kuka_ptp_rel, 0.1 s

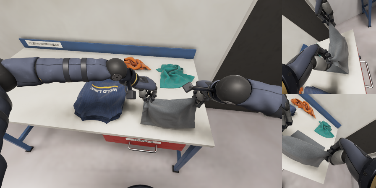R joints 79 57 -84 130 45 -81 77, 488 -188 1045, 5 0 -100, 100 -3 5, 0, tips 12 38 125, 21 51 126, 4 51 126, -13 47 122, -28 49 109. L joints 88 37 -98 109 78 -42 11, 494 13 1019, 3 -5 -100, -43 90 -5, 0, tips 16 -43 123, 22 -59 127, 4 -56 125, -12 -50 122, -27 -53 110. Torso joints 764. Base. Head 6 49. Camera 128 8 1473, 66 7 -75, 10 -100 0

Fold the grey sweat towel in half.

R: PTP_REL {A1 -0.93, A2 0.41, A3 -0.46, A4 1.09, A5 -1.31, A6 -0.05, A7 0.89}
L: PTP_REL {A1 -0.64, A2 0.34, A3 -0.30, A4 1.14, A5 -1.85, A6 0.20, A7 1.46}
